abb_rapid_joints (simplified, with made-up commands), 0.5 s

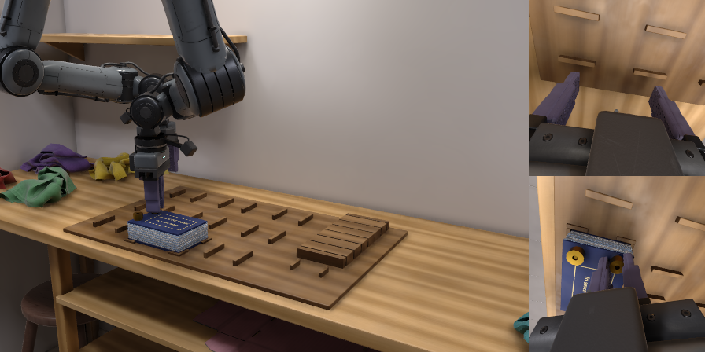R joints 20 -4 -81 76 -70 -70 7, 162 116 71, 0 0 -100, 61 80 0, 19. L joints -25 -5 24 111 -52 -82 -35, 242 310 91, 0 0 -100, -89 -45 0, 94. Torso joints 699. Base. Camera -214 -990 452, 49 83 -27, 86 -51 0
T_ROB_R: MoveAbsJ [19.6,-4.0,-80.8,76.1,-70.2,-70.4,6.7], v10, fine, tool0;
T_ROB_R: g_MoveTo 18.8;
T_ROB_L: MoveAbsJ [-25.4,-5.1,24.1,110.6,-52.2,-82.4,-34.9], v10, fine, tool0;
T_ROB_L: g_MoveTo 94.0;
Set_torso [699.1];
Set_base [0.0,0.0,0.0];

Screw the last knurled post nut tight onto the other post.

T_ROB_R: MoveAbsJ [10.0,-2.2,-70.8,79.0,-57.6,-80.0,28.9], v80, fine, tool0;
T_ROB_R: g_MoveTo 10.8;
T_ROB_L: MoveAbsJ [-25.3,-5.1,24.2,110.5,-52.3,-82.4,-35.0], v10, fine, tool0;
Set_base [-0.2,-0.2,0.0];
